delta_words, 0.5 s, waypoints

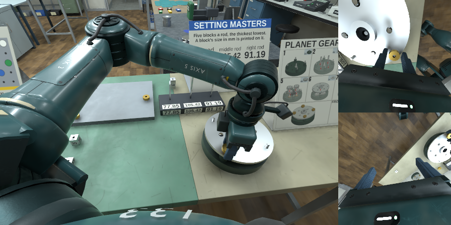R 430 111 74, 0 100 0, -86 0 51, 110. L 157 364 247, 1 100 1, -21 1 -98, 38. Base. Head 30 43. Camera 445, 0 69 73, 100 0 0

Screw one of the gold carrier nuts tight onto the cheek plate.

R right 0 L right 0 ccw 60 B500500500 E500500
